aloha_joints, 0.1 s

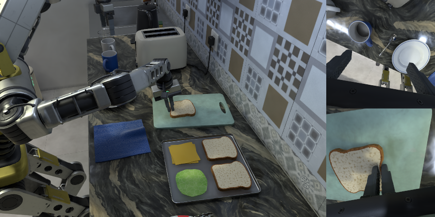R joints 106 18 -120 67 -75 69 -30, 590 -140 28, 18 -5 -98, -94 28 -19, 6. L joints 135 37 -119 71 -58 102 -152, 487 272 263, 0 0 -100, 0 -100 0, 110. Torso joints 336. Base. Camera 143 -919 718, 37 70 -61, 88 -48 -1
[2.358, 0.646, -2.078, 1.231, -1.006, 1.788, -2.654, 1.00, 1.858, 0.318, -2.095, 1.166, -1.306, 1.205, -0.517, 0.05, 0.336, 0.000, 0.000, 0.000]

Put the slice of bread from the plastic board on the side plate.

[2.359, 0.647, -2.078, 1.232, -1.006, 1.788, -2.653, 1.00, 1.890, 0.319, -2.078, 1.149, -1.297, 1.239, -0.536, 0.06, 0.336, 0.000, 0.000, 0.000]
